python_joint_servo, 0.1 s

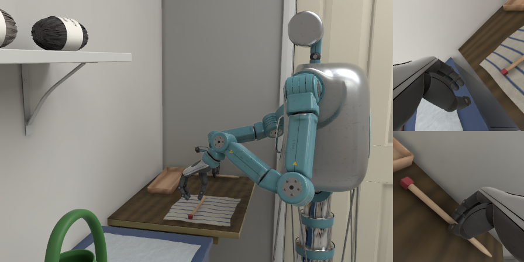R joints 45 20 -48 55 7 -88 106, 539 -336 24, 0 1 -100, 20 -98 -1, 8, tips 15 35 125, 22 58 125, 4 58 125. L joints -6 24 -3 130 9 -83 27, 382 288 131, 0 0 -100, -99 -17 0, 26, tips 15 -26 125, 21 -67 125, 4 -67 125. Torso joints 402. Base. Camera -151 1519 600, 39 -91 -18, -92 -39 1
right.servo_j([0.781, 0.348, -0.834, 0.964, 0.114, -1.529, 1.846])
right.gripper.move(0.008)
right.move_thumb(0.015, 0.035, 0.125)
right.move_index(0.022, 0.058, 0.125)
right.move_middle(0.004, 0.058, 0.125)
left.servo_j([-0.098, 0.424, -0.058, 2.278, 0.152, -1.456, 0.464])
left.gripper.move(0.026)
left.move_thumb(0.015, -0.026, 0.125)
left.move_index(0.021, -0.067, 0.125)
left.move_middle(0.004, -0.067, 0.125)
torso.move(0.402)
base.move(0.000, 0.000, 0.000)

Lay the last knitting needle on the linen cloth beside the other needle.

right.servo_j([0.780, 0.386, -0.818, 1.097, 0.125, -1.628, 1.821])
right.gripper.move(0.000)
right.move_thumb(0.016, 0.043, 0.122)
right.move_index(0.021, 0.053, 0.124)
right.move_middle(0.004, 0.055, 0.124)
left.move_index(0.021, -0.067, 0.126)
